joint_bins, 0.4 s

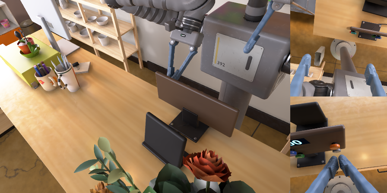R joints 126 35 -77 140 -120 118 -117, 356 -94 1210, 57 4 -82, 7 -100 0, 1. L joints 151 40 -96 99 -97 150 -169, 309 185 1386, 0 -1 -100, 8 -100 1, 124. Camera 759 271 1689, -41 -56 -72, -71 69 -13

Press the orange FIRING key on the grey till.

147 137 147 117 150 146 105 178 128 128 128 128 128 128 128 255
